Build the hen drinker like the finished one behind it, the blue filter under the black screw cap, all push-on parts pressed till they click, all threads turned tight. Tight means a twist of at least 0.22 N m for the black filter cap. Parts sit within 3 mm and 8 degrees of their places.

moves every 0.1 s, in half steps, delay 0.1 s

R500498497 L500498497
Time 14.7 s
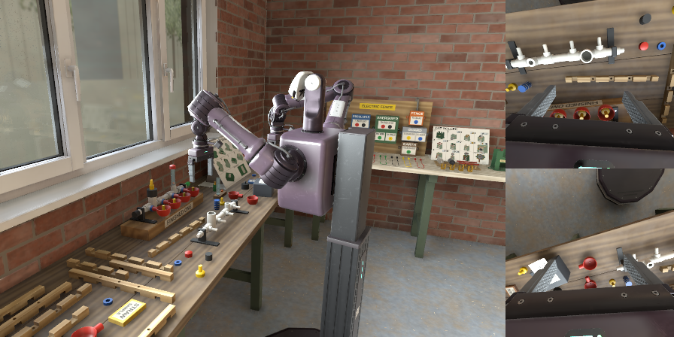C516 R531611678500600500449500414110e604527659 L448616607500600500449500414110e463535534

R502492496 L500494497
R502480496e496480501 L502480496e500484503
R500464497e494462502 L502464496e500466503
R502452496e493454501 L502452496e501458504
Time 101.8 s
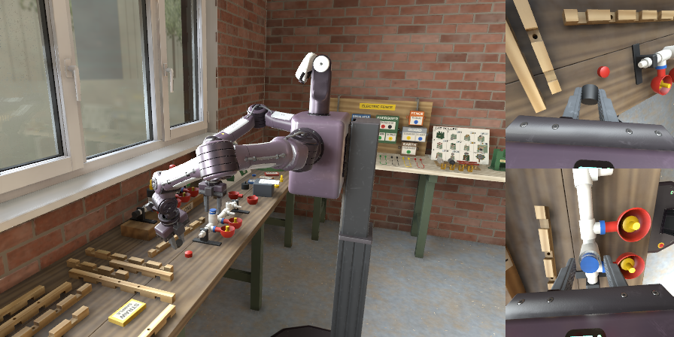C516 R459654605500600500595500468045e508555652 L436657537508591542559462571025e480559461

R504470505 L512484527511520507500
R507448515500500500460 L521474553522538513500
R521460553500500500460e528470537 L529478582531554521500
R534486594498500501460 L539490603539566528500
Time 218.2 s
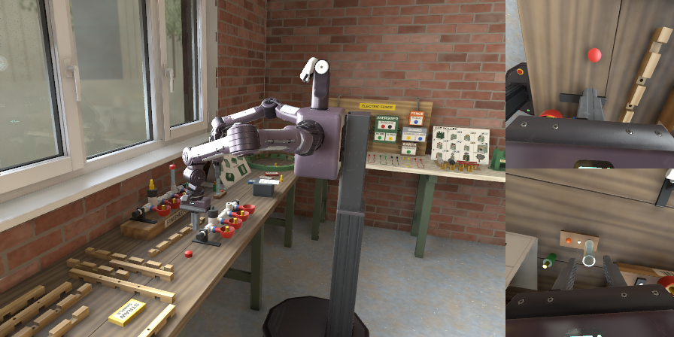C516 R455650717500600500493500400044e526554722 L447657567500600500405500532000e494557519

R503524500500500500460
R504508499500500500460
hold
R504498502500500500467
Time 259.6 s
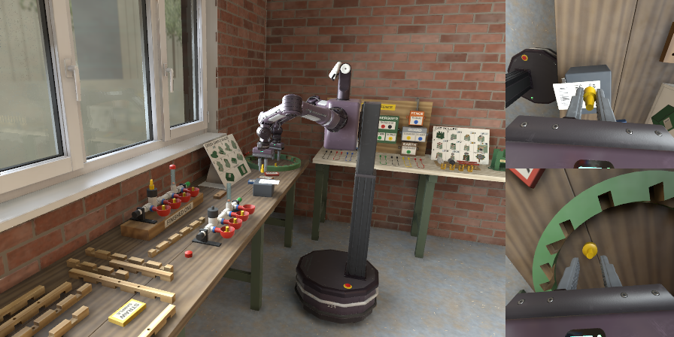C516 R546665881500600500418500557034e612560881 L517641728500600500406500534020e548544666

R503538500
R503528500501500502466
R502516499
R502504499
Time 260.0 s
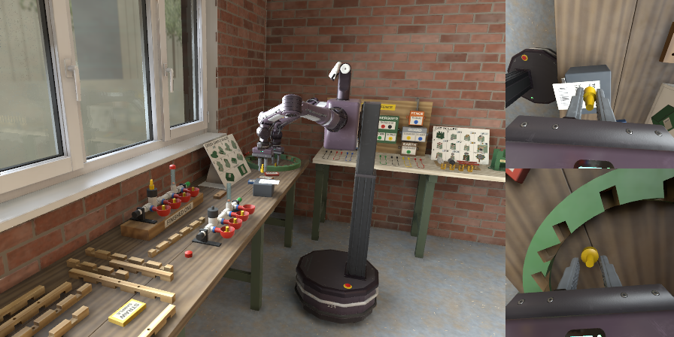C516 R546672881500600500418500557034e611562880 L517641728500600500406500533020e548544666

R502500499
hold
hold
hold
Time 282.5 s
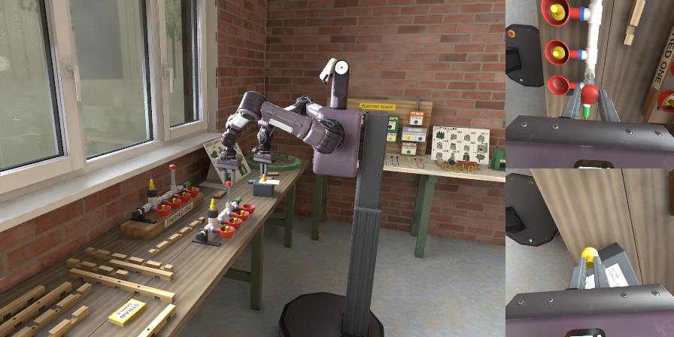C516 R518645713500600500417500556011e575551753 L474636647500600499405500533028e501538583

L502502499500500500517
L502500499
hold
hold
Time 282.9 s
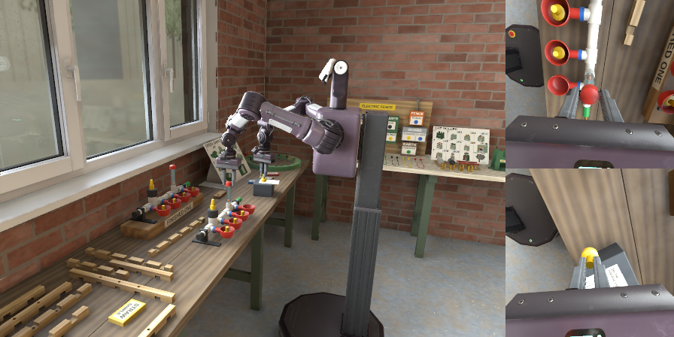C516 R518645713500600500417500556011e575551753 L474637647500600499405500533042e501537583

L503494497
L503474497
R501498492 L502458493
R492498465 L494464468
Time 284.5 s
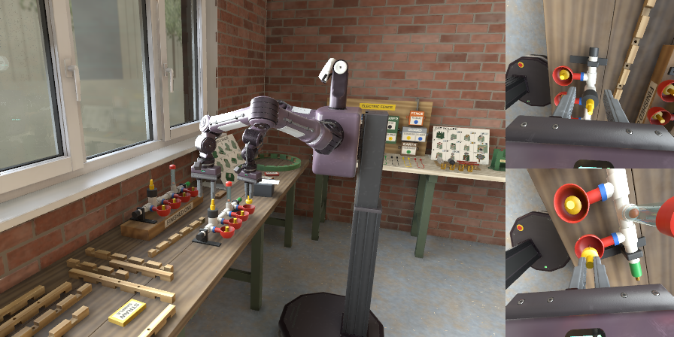C516 R498654650500600501417500556011e534554708 L455631586500600501406500533045e511538542

hold
hold
L503500500
hold
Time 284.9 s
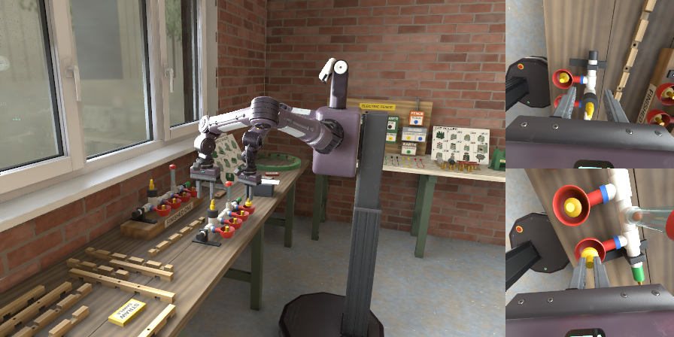C516 R498656650500600500417500556011e534556707 L455631585500600500406500533045e511538541

hold
hold
L505498503
hold
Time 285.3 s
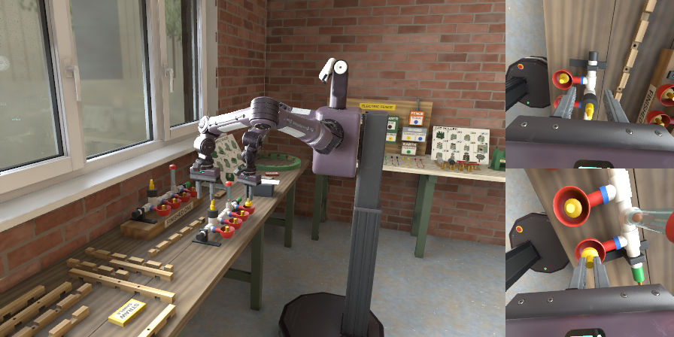C516 R498655650500600500417500556011e534556707 L455631585500600500405500533045e511538541

L503498503
hold
hold
R503516503
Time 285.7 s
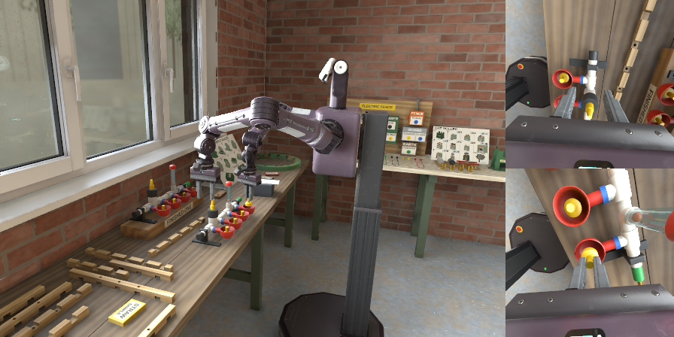C516 R498655650500600500417500556011e534556707 L455631585500600500405500533045e511538541

R504532505
R503532503
R504526502
R504520502
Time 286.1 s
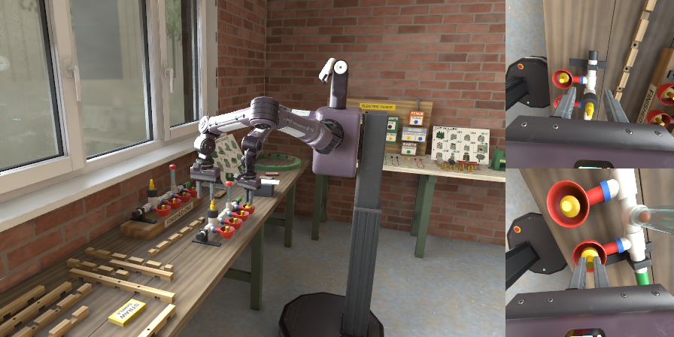C516 R498662650500600500417500556011e533559706 L455631585500600500405500533045e511538541

R503518500
R503510500
hold
hold
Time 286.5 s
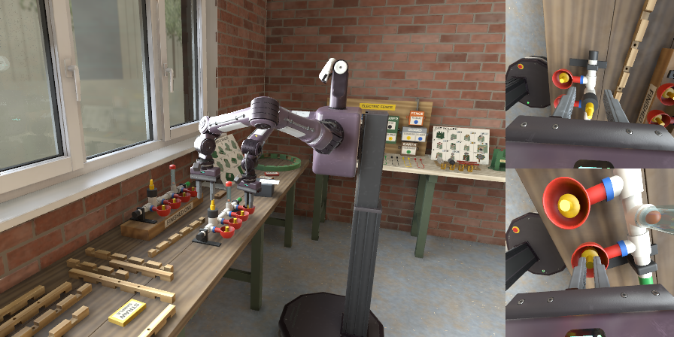C516 R498665650500600500417500556011e533561706 L455631585500600500405500533045e511538541

hold
R503500503500500500510
hold
hold
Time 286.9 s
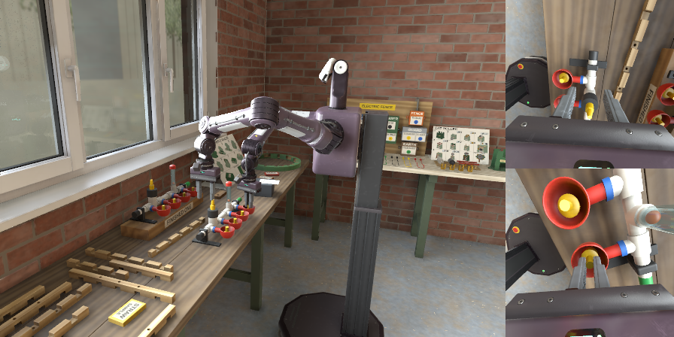C516 R498665650500600500417500556011e533561706 L455631585500600500405500533045e511538541

hold
hold
hold
R503484500
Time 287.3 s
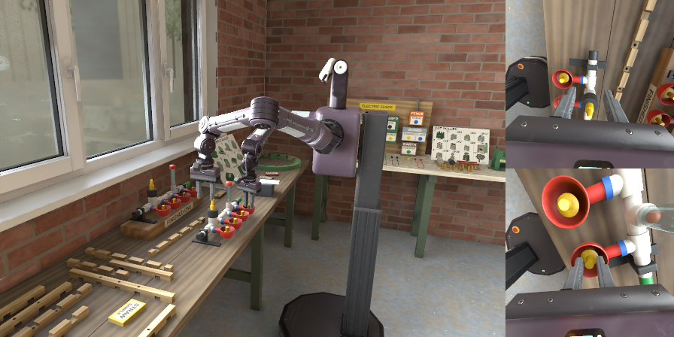C516 R498665650500600500417500556021e533561706 L455631585500600500405500533045e511538541

R503454500
R501422502
R503396500
R505380503e519416505
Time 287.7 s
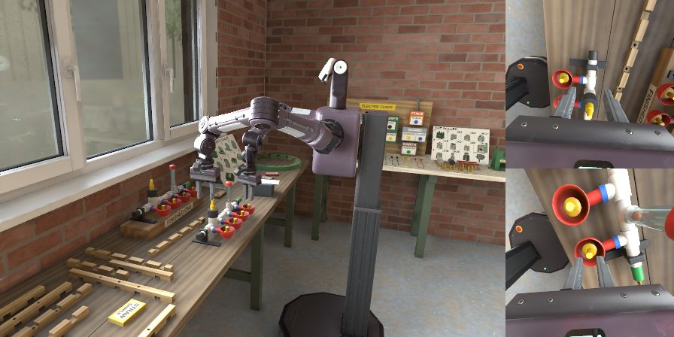C516 R498649650500600500417500556021e535553708 L455631585500600500405500533045e511538541

R509376505e528400503
R524390516499500498524e537410513
R551422533e543438539
R561456543e543456545
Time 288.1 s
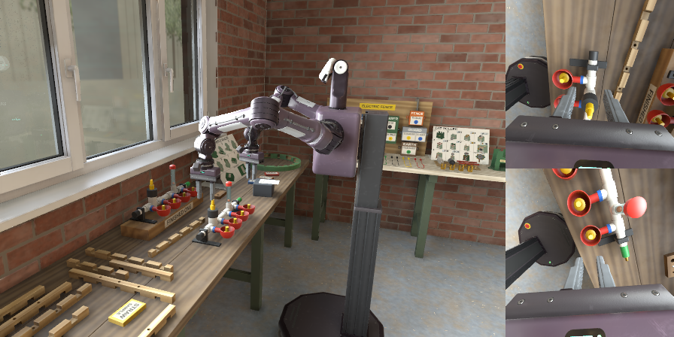C516 R502628652500600500417500556021e540536710 L455631585500600500405500533045e511538541

R552482537500500500500e534468534
R533496524e518486519
R515502508
hold
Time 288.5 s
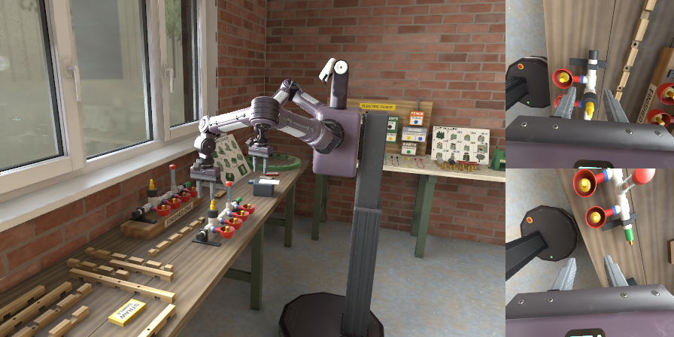C516 R511624659500600500417500556045e549529719 L455631585500600500405500533045e511538541

R503500500 L503498500
hold
hold
L504496502
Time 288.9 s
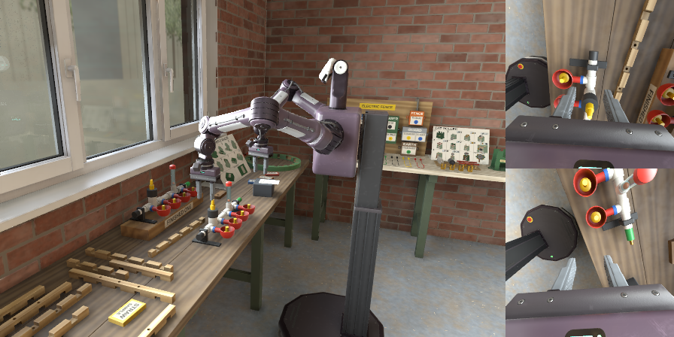C516 R511624659500600500417500556045e549529719 L455631585500600500405500533045e511539541

R503498503 L504496502
R503498503
L504498502
hold
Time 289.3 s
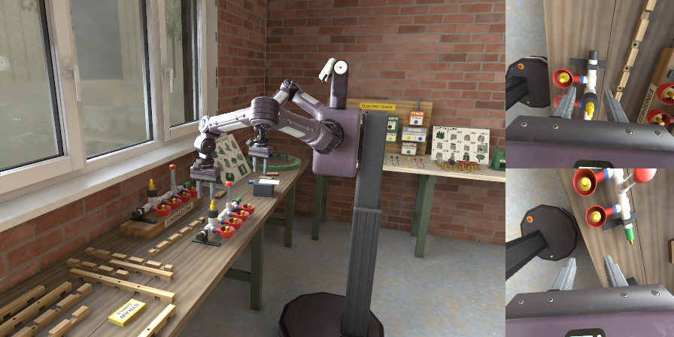C516 R511624659500600500417500556045e549529719 L455631585500600500405500533045e511538541

hold
hold
hold
hold
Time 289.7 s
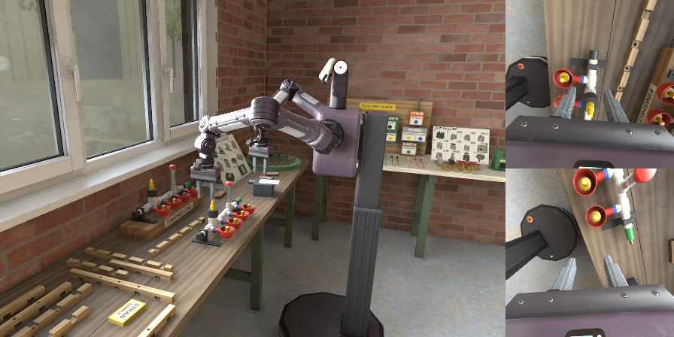C516 R511624659500600500417500556045e549529719 L455631585500600500405500533045e511538541

done
